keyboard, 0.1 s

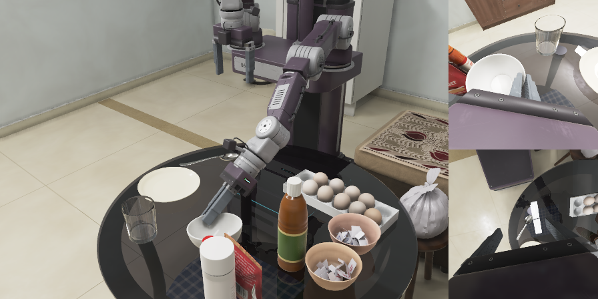R 8 452 1248, 0 100 0, 73 0 -68, 110. L -73 667 840, -65 63 -42, -28 32 90, 10. Camera 1239, -2 49 87, 100 5 0

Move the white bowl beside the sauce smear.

L> d3 r7 w6 e1 x9
